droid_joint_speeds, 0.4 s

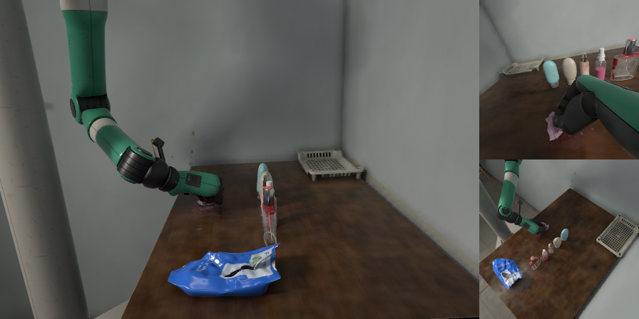R joints 98 -33 111 56 -78 -40, 272 -163 20, 57 37 -73, 55 -83 0, 0, tips 22 47 152, 25 66 154, 9 56 79. Camera -293 -857 385, 68 69 -27, 70 -71 -5

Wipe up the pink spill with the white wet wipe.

[0.02, 0.11, -0.05, -0.01, -0.05, 0.04, 1.00, 0.000, 0.000, 0.000, 0.000, 0.000, 0.000, 0.000, 0.000, 0.000]
